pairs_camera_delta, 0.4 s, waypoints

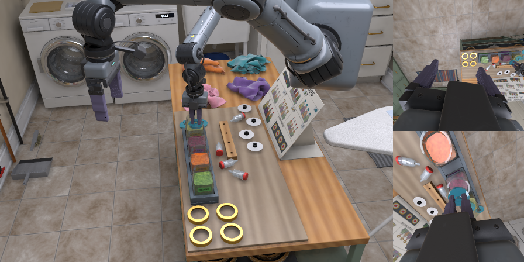R -1 -44 1610, 3 80 60, -99 -7 15, 16. L -208 -65 967, 3 81 59, 16 -59 79, 94. Base. Camera 1121, -3 -80 -59

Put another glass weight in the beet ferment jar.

R: position x=-1 y=+17 z=+9 rotation rx=-0.2 ry=-0.1 rz=+0.2 grip=-16 | L: position x=+1 y=+0 z=+0 rotation rx=+0.1 ry=+0.0 rz=+0.0 | base forward=+0 left=+0 turn_left=+0.0
